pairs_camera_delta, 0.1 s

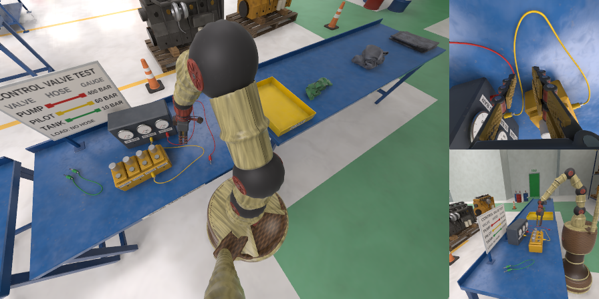R -233 -63 844, -23 51 83, 11 86 -50, 30. Base. Camera 823, 0 -50 -87

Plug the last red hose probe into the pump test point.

position x=+19 y=+8 z=-4 rotation rx=+0.0 ry=-5.8 rz=-11.1 | base forward=+0 left=+0 turn_left=+0.0
